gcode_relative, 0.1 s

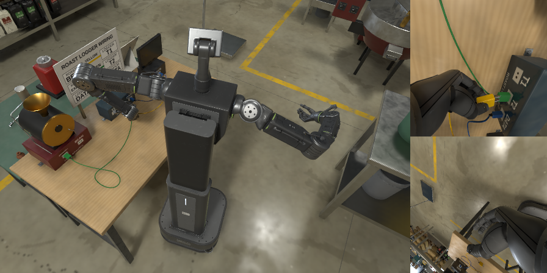R 423 -477 1059, 55 84 6, 16 -3 -99, 29, tips 12 18 105, 20 60 106, 5 60 105, -8 34 55, -18 33 50. L 196 475 939, 80 55 -22, 15 17 97, 8, tips 14 -26 104, 20 -46 106, 5 -47 105, -9 -36 47, -18 -35 43. Base. Camera -739 -208 2096, 60 14 -79, 28 -96 5

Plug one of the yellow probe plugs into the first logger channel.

T2 G91 G1 X-6.9 Y7.6 Z-6.7 A1.9 B-2.0 C-2.3 S0.0
